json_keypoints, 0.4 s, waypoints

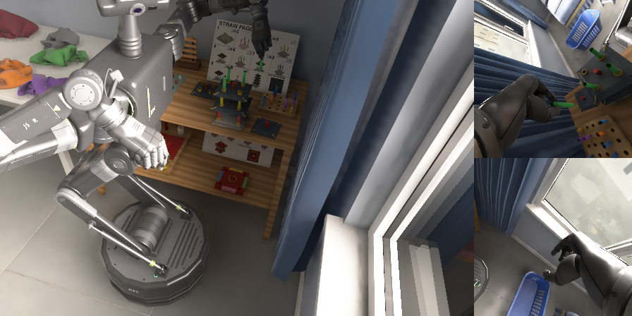R 206 -335 1160, 1 0 -100, 100 9 0, 23, tips 15 20 125, 15 73 125, 7 44 74, -10 40 66, -22 39 59. L 336 454 1067, 35 3 -94, -7 100 0, 1, tips 15 -34 124, 16 -56 126, 7 -44 65, -10 -43 57, -22 -41 52. Base. Camera 500 -852 1757, -12 70 -70, 97 24 8
{"right": {"points": [205.8, -334.7, 1280.2, 184.9, -337.0, 1160.1, 228.0, -333.3, 1160.3], "thumb": [14.7, 20.1, 124.8], "index": [15.2, 73.3, 125.5], "middle": [6.6, 43.6, 74.0], "ring": [-10.2, 40.1, 65.7], "little": [-21.6, 39.2, 59.3]}, "left": {"points": [294.6, 450.5, 1179.5, 335.4, 464.5, 1067.0, 336.8, 443.2, 1066.8], "thumb": [15.2, -33.7, 124.3], "index": [15.9, -56.0, 126.0], "middle": [6.6, -44.0, 64.6], "ring": [-9.7, -42.5, 57.1], "little": [-21.6, -40.9, 52.2]}, "base": [0.0, 0.0, 0.000]}

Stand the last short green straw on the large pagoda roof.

{"right": {"points": [205.7, -335.0, 1280.8, 184.8, -337.2, 1160.7, 228.0, -333.5, 1160.9], "thumb": [14.6, 20.2, 124.8], "index": [15.1, 73.7, 125.4], "middle": [6.6, 43.6, 74.1], "ring": [-10.3, 40.0, 65.7], "little": [-21.3, 39.2, 59.3]}, "left": {"points": [251.5, 386.7, 1173.3, 292.4, 397.6, 1060.6, 292.7, 377.3, 1060.5], "thumb": [16.1, -41.8, 122.1], "index": [17.3, -48.6, 122.7], "middle": [6.5, -43.9, 64.3], "ring": [-9.8, -42.7, 57.0], "little": [-21.3, -40.9, 52.1]}, "base": [0.2, -0.1, 0.000]}
